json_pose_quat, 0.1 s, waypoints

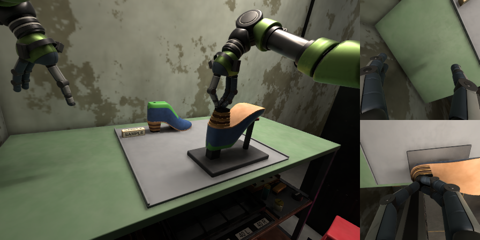R 415 -203 227, 1 0 -100, -17 -99 0, 2, tips 0 -10 144, 12 10 146, -12 9 146. L 689 224 227, 25 -2 -97, -72 -67 -18, 126, tips 0 75 145, 12 -74 147, -12 -74 147. Base. Camera 96 241 342, 71 -62 -33, -64 -77 9
{"right": {"position": [0.415, -0.203, 0.227], "rotation": [0.001, 0.997, -0.083, 0.005], "gripper": 0.002, "thumb": [0.000, -0.010, 0.144], "index": [0.012, 0.010, 0.146], "middle": [-0.012, 0.009, 0.146]}, "left": {"position": [0.689, 0.224, 0.227], "rotation": [0.044, -0.906, 0.404, -0.120], "gripper": 0.126, "thumb": [0.000, 0.075, 0.145], "index": [0.012, -0.074, 0.147], "middle": [-0.012, -0.074, 0.147]}, "base": [0.000, 0.000, 0.000]}

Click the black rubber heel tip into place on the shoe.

{"right": {"position": [0.417, -0.203, 0.224], "rotation": [0.001, 0.997, -0.081, -0.001], "gripper": 0.019, "thumb": [0.000, -0.014, 0.146], "index": [0.012, 0.020, 0.150], "middle": [-0.012, 0.021, 0.151]}, "left": {"position": [0.691, 0.223, 0.226]}, "base": [-0.001, -0.001, 0.000]}
